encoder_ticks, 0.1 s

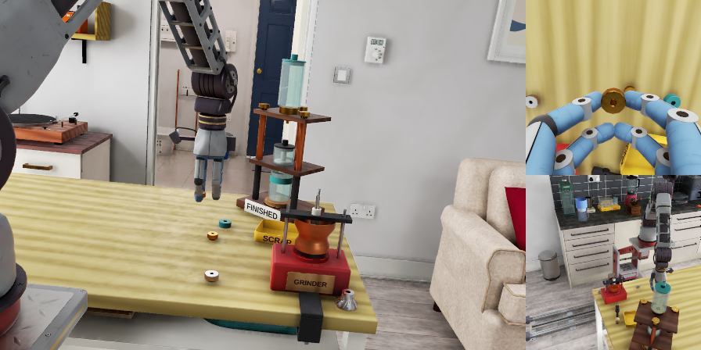R joints 22 41 96 -1 43 -24, 779 -222 123, 0 -1 -100, 100 5 0, 19, tips 18 -17 146, 18 18 146, -18 7 143, -18 -6 143. Torso joints 507. Base. Camera -230 -342 454, 96 0 -26, 3 -100 10
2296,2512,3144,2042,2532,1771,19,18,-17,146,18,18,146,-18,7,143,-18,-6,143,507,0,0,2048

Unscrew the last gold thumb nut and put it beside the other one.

2264,2546,3127,2050,2515,1803,4,18,-5,142,18,1,140,-18,2,141,-18,-1,141,507,0,0,2048
